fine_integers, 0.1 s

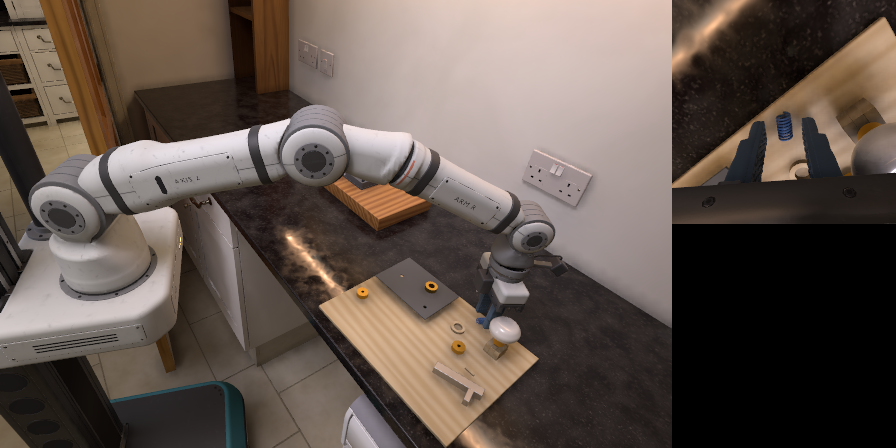R 764 -208 32, -1 0 -100, -20 -98 0, 30. Base. Camera 306 -626 631, 24 76 -60, 97 -25 7
76381,-20828,3224,31247,-3209,-79,3034,0,0,0

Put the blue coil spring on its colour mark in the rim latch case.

76376,-20837,2600,31242,-3211,-73,3034,11,0,0
